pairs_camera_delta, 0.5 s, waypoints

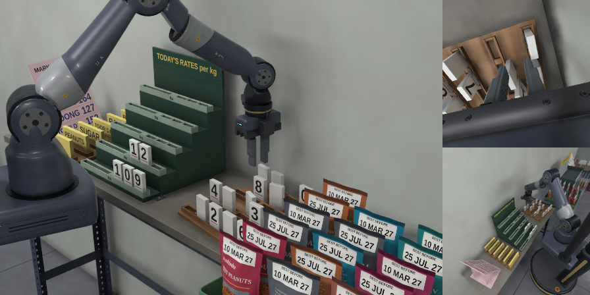R 94 30 1695, 2 93 36, 81 -23 54, 27. Base. Camera 762, -2 -93 -37

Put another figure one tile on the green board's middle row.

position x=+48 y=+10 z=-10 rotation rx=-0.1 ry=+0.1 rz=-0.3 | base forward=+0 left=+0 turn_left=+0.0
